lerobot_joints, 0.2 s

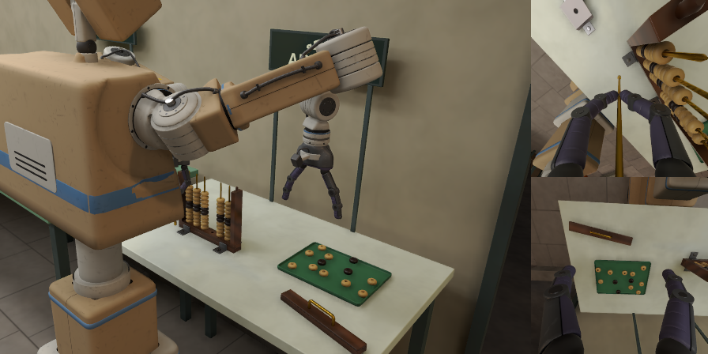R joints 127 46 -125 115 -73 19 65, 358 -331 285, 0 0 -100, 0 100 0, 126, tips 0 -74 146, 0 74 147. L joints 95 19 -111 101 -70 0 -40, 365 170 154, 0 1 -100, 85 -52 -1, 0, tips 0 8 146, 0 -9 147. Torso joints 584. Base. Camera -472 -857 712, 73 59 -35, 64 -77 4
{"right_j1.pos": 126.5, "right_j2.pos": 45.5, "right_j3.pos": -124.7, "right_j4.pos": 114.8, "right_j5.pos": -72.9, "right_j6.pos": 19.0, "right_j7.pos": 64.6, "right_grip.pos": 100, "right_thumb_x.pos": 0.0, "right_thumb_y.pos": -74.4, "right_thumb_z.pos": 146.1, "right_index_x.pos": 0.0, "right_index_y.pos": 73.6, "right_index_z.pos": 146.7, "left_j1.pos": 95.1, "left_j2.pos": 18.6, "left_j3.pos": -111.5, "left_j4.pos": 101.2, "left_j5.pos": -69.9, "left_j6.pos": 0.5, "left_j7.pos": -39.8, "left_grip.pos": 0, "left_thumb_x.pos": 0.0, "left_thumb_y.pos": 8.4, "left_thumb_z.pos": 145.9, "left_index_x.pos": 0.0, "left_index_y.pos": -8.6, "left_index_z.pos": 146.5, "t1.pos": 583.8, "forward.pos": 0.0, "left.pos": 0.0, "turn_left.pos": 0.0}

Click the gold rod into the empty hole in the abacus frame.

{"right_j1.pos": 126.6, "right_j2.pos": 45.6, "right_j3.pos": -124.7, "right_j4.pos": 114.8, "right_j5.pos": -72.9, "right_j6.pos": 19.1, "right_j7.pos": 64.5, "right_grip.pos": 100, "right_thumb_x.pos": 0.0, "right_thumb_y.pos": -74.4, "right_thumb_z.pos": 146.1, "right_index_x.pos": 0.0, "right_index_y.pos": 73.6, "right_index_z.pos": 146.8, "left_j1.pos": 93.7, "left_j2.pos": 12.2, "left_j3.pos": -109.6, "left_j4.pos": 96.9, "left_j5.pos": -70.8, "left_j6.pos": 0.8, "left_j7.pos": -32.8, "left_grip.pos": 0, "left_thumb_x.pos": 0.0, "left_thumb_y.pos": 3.0, "left_thumb_z.pos": 143.6, "left_index_x.pos": 0.0, "left_index_y.pos": 0.1, "left_index_z.pos": 143.0, "t1.pos": 583.7, "forward.pos": 0.3, "left.pos": 0.2, "turn_left.pos": 0.0}
